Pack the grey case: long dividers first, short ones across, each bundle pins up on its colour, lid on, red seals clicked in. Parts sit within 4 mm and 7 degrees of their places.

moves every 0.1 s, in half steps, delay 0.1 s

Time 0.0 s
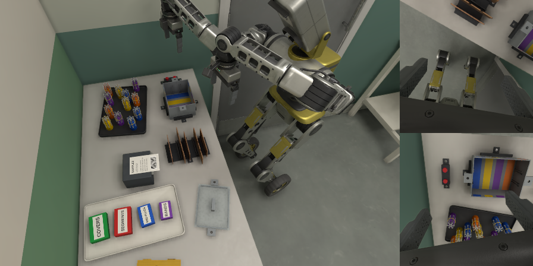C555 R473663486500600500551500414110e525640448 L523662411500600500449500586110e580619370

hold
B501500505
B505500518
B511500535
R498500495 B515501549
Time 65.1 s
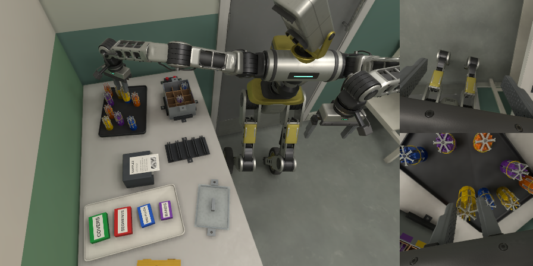C555 R417698452500600500411500545031e483634429 L603662365500600500400500499110e668619394

R606480525500514500500
R617494527501516498500
R621500527501518498500
R623502528501518498500e558466460
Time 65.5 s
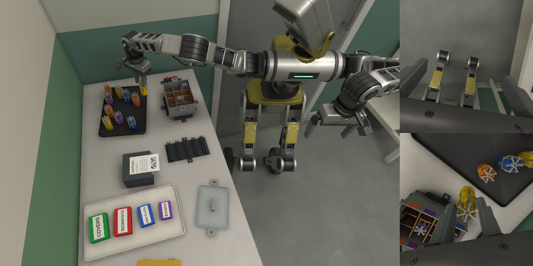C555 R440694457499600499416499555031e496621419 L603662364500600500400500499110e668619394

R623500528501516498500e557472466
R623500528501516498500e555474474
R621502527501516498500e552478479
R606502525501514498500
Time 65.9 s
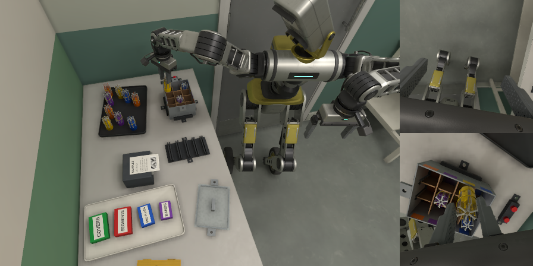C555 R467694463499600500424499565031e509614412 L603662364500600500400500499110e668619394

R587500521501512498500
R561500515501508498500
R536500510501506498500
R516502505
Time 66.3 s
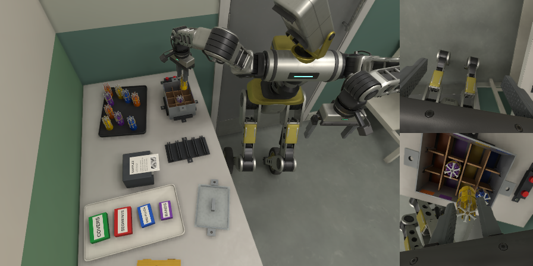C555 R483694467499600500429499571031e517610410 L603662365500600500400500499110e668619394

hold
R502500501
hold
R500500500
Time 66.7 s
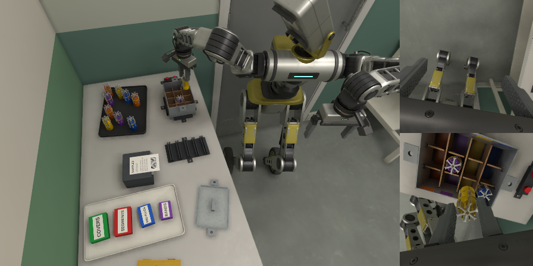C555 R485694467500600500430500571031e518610410 L603662364500600500400500499110e668619394

R498510499
R498522499
R500534500
R500542500
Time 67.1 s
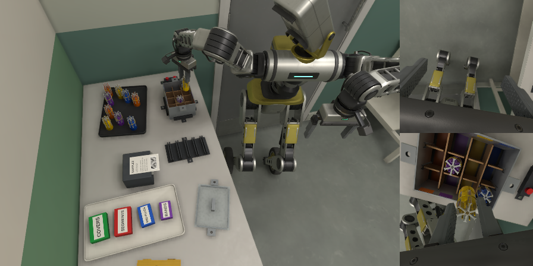C555 R485698467500600500430500571031e517610410 L603662364500600500400500499110e668619394

R500550500
R500552500
R502552501
R500550500
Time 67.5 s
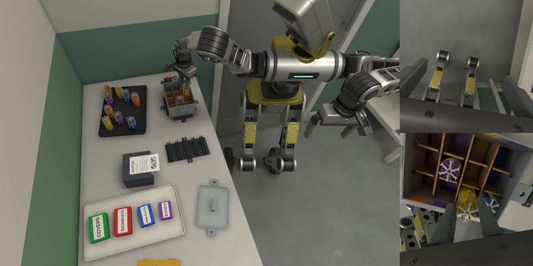C555 R485709467500600500430500571031e511611414 L603662364500600500400500499110e668619394

R500540500
R500528500501500498500
hold
R500504500500500500500
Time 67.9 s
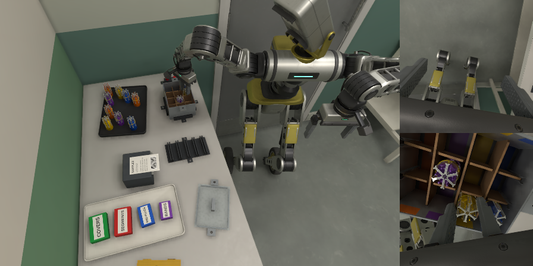C555 R485717467500600500430500571031e506613417 L603662365500600500400500499110e668619394

hold
hold
R500498500500500500510
R500498500500500500504
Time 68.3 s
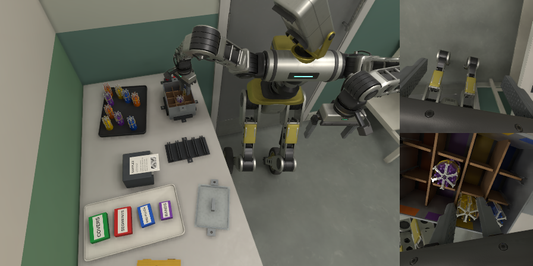C555 R485717467500600500430500571034e505613418 L603662364500600500400500499110e668619394

hold
hold
hold
R499486502
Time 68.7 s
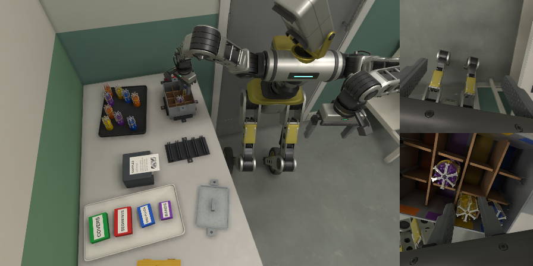C555 R485717467500600500430500571035e505613418 L603662364500600500400500499110e668619394

R497468501
R482460499500502500500
R460462497500506500500
R426474496498526499500
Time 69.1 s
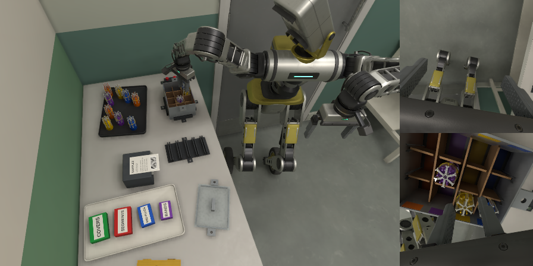C555 R482710467500600500431500572035e508612415 L603662364500600500400500499110e668619394

R395488497500548500500
R379498496500562500500
R375500496499568502500
R373500495499572502500
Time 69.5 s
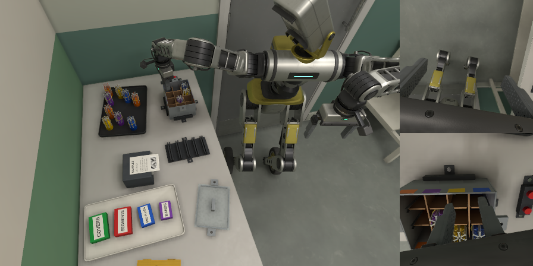C555 R459707466500600500462500592035e501621414 L603662364500600500400500499110e668619394

R374500493499572502500
R374502493499572502500
R376502494499570502500
R388502497499564502500
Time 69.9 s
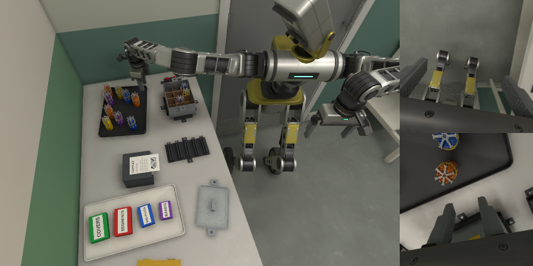C555 R432707465501600500514500599035e488634420 L603662364500600500400500499110e668619394

R407500497499554502500
R435500497499538502500
R459502499501522503500
R479500500501510503500
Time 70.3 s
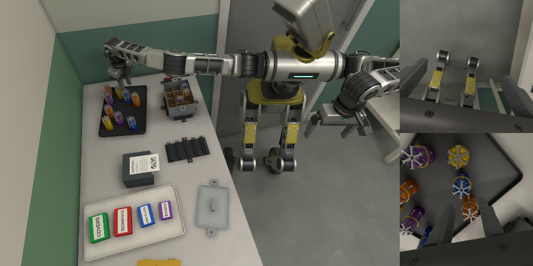C555 R414707464501600500547500588035e479645432 L603662365500600500400500499110e668619394

hold
R500500500
hold
R500502500500500500505
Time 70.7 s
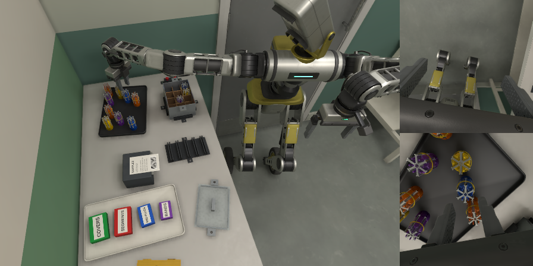C555 R413707464500600500550500587035e478646434 L603662364500600500400500499110e668619394

R500510500
R500522500498500499500
R500532500
R500538500
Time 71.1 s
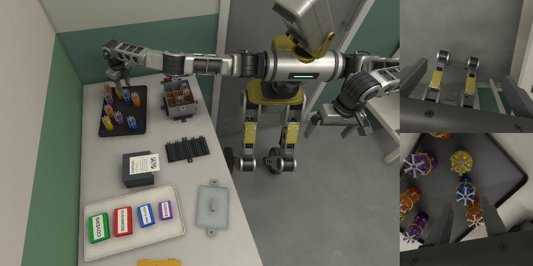C555 R413710464500600500550500587040e478647434 L603662364500600500400500499110e668619394

R500534500
R500524500
R500512500
R500504500
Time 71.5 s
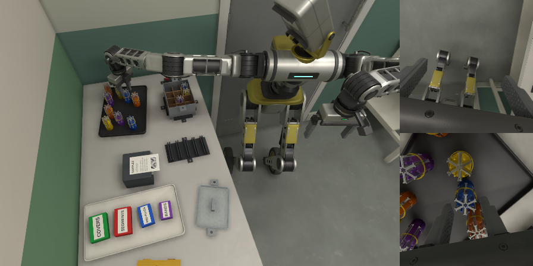C555 R413717464500600499550500587040e477649435 L603662365500600500400500499110e668619394

hold
hold
R500500500500500500488
hold
hold
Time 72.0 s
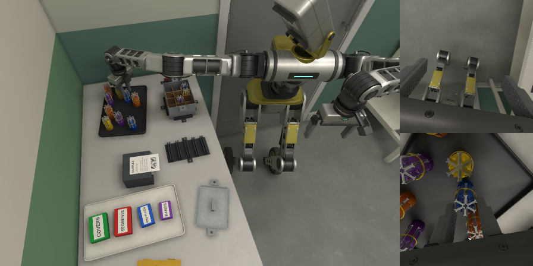C555 R413717464500600500550500587031e477649435 L603662364500600500400500499110e668619394

hold
R500492500500500500496
R500478500
R500458500
R500432500
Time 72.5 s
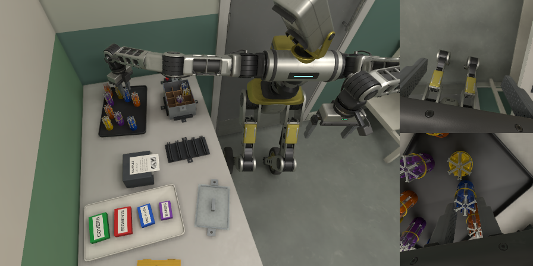C555 R413714464500600499550500587031e477649435 L603662364500600500400500499110e668619394

R509420501
R526426504
R552444507502502501500
R581466513
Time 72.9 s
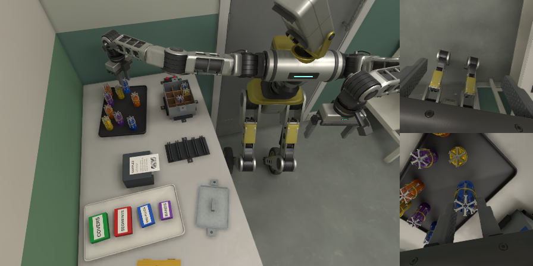C555 R417698465500600500550501587031e480643432 L603662365500600500400500499110e668619394

R603482514503500502500
R614494516
R616500515502500501500
R615502517502500501500
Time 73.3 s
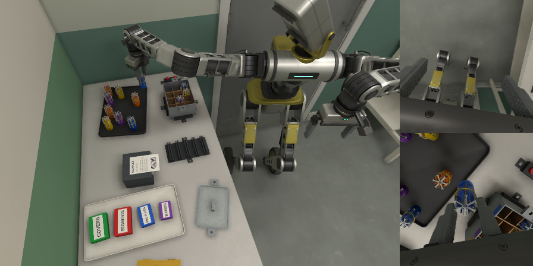C555 R439694468497600501550501586031e489633418 L603662364500600500400500499110e668619394

R608500517502500501500
R591500514502500501500
R570502511503500499500
R546502508
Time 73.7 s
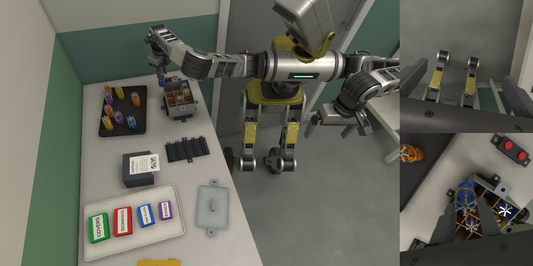C555 R460694471495600502551501586031e499628409 L603662365500600500400500499110e668619394

R526500504
R511500502
hold
hold
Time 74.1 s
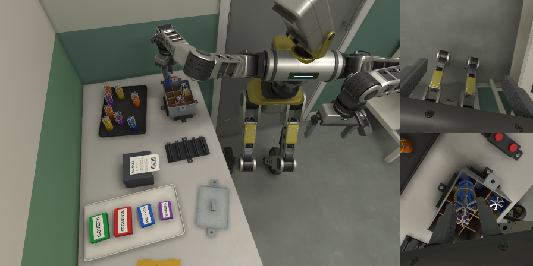C555 R465694472496600502551500586031e501627407 L603662364500600500400500499110e668619394

R499512502
R500524500501502503500
R500536500
R500544500
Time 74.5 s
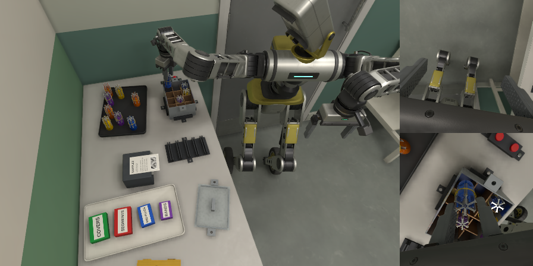C555 R465698472495600503551500586031e500628407 L603662365500600500400500499110e668619394

R500552500
R500554500
R500554500
R500552500
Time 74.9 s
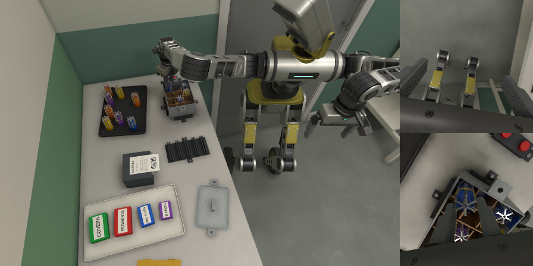C555 R465709472495600503551500586031e498630409 L603662364500600500400500499110e668619394

R500540500
R500526500
R500512500
hold
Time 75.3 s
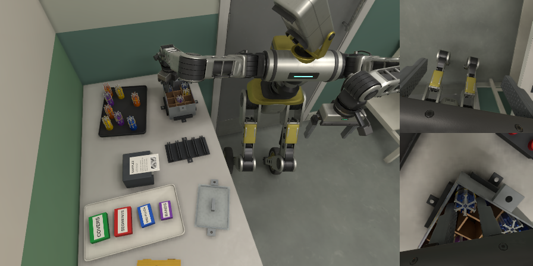C555 R465717472495600503551500586031e495632410 L603662364500600500400500499110e668619394

hold
R500500500
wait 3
R500500500500500500510
R500500500500500500504
hold
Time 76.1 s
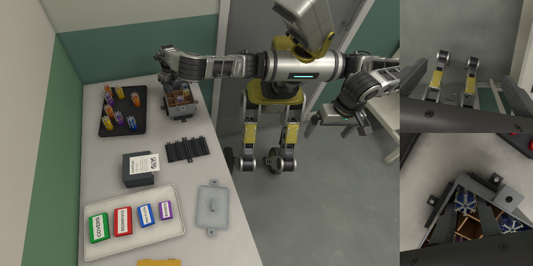C555 R465717472495600503551500586033e495632410 L603662364500600500400500499110e668619394

R500488500
R500472500
R486462496500498500500
R464460490
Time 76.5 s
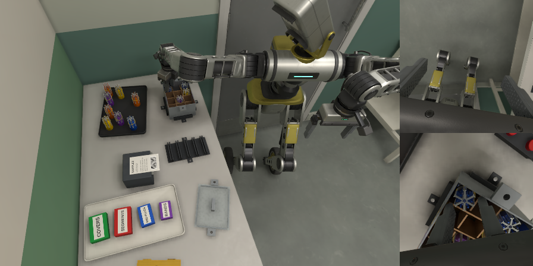C555 R465714472495600503551500586035e496631410 L603662365500600500400500499110e668619394

R428470481499490497500
R400486474499482495500
R384496469497478494500
R382500468498478496500
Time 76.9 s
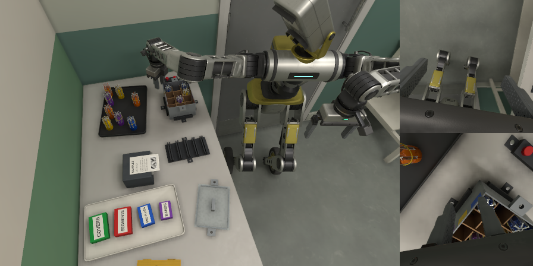C555 R451708468497600502545499590035e494633411 L603662364500600500400500499110e668619394

R393500470498480496500
R408502474498482496500
R436502483498486499500
R460500488497492501500
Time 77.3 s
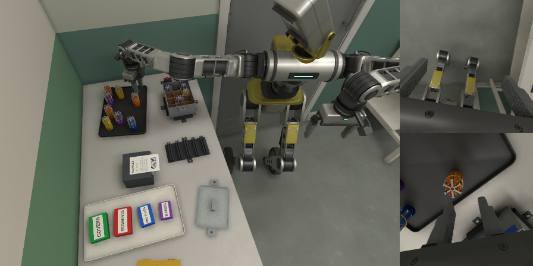C555 R428708462501600501530499595035e485639421 L603662364500600500400500499110e668619394

R481500493499496502500
hold
R498500499
hold
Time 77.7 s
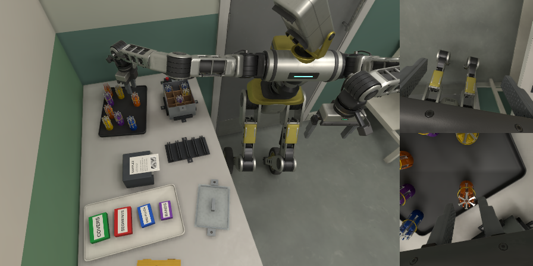C555 R422708460501600500526500596035e483641424 L603662364500600500400500499110e668619394

R500500500500500500505
R500508500
R500518500
R500530500
R500538500
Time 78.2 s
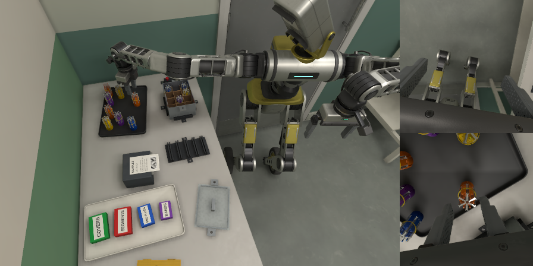C555 R422710460501600500526500596040e483641424 L603662364500600500400500499110e668619394

R499532502
R499522502
R500512500499500502500
hold
